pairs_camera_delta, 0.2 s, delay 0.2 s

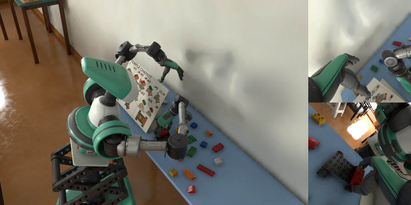R 51 169 1755, -11 67 73, -82 35 -45, 58, tips 15 11 124, 23 83 125, 6 83 125, -10 43 56, -22 41 51. L 96 -128 1700, -3 78 63, -96 16 -24, 96, tips 15 12 123, 21 -106 124, 4 -106 125, -13 -107 122, -28 -104 102. Base. Camera 1285, 3 -78 -63

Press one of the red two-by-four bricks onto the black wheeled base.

R: position x=-1 y=+7 z=+4 grip=-14 thumb thumb_x=+2 thumb_y=+31 thumb_z=-6 index index_x=+0 index_y=-17 index_z=-2 middle middle_x=+0 middle_y=-15 middle_z=-3 ring ring_x=+0 ring_y=+0 ring_z=+0 little little_x=+1 little_y=-1 little_z=+1 | L: position x=+0 y=+0 z=+0 | base forward=+0 left=+0 turn_left=+0.0
